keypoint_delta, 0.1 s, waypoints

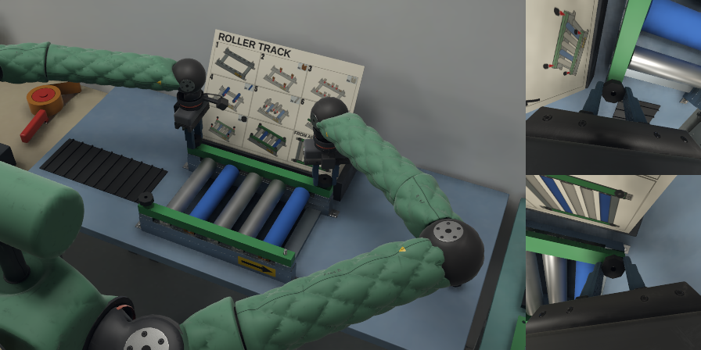R 144 1209 1235, 0 100 0, 100 0 2, 35. L -197 1209 1395, 0 100 0, -39 0 -92, 35. Base. Camera 1322, -1 69 72, 100 1 0

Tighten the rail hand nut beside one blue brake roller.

R500499501539501513461501485 L500500500504500541498499460
